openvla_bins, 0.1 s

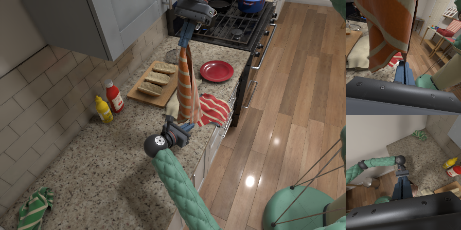R 33 -230 713, -33 90 29, -78 -43 46, 2. L 76 44 953, 67 -34 67, 73 49 -48, 2. Base. Camera 1366, -8 -64 -76

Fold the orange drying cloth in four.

130 129 132 127 139 130 0 125 133 122 126 122 129 0 128 128 128
